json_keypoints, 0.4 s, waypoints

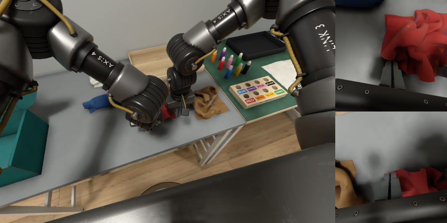R 438 -139 14, 0 0 -100, -14 99 0, 2. L 432 -12 17, 45 -4 -89, -8 -100 0, 2. Base. Head -14 55. Camera 119 -17 514, 56 -14 -82, -24 -97 0
{"right": {"points": [437.2, -139.6, 133.7, 439.4, -150.5, 13.7, 436.2, -128.3, 13.8]}, "left": {"points": [378.1, -7.7, 123.6, 431.6, -23.1, 16.6, 433.3, -0.7, 16.6]}, "base": [0.0, 0.0, 0.000], "head": [-0.243, 0.961]}

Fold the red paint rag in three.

{"right": {"points": [437.2, -140.0, 135.6, 439.0, -150.7, 15.7, 436.1, -130.9, 15.5]}, "left": {"points": [378.1, -9.6, 125.4, 431.5, -25.7, 18.5, 433.3, -2.0, 18.5]}, "base": [-0.1, 0.0, 0.000]}
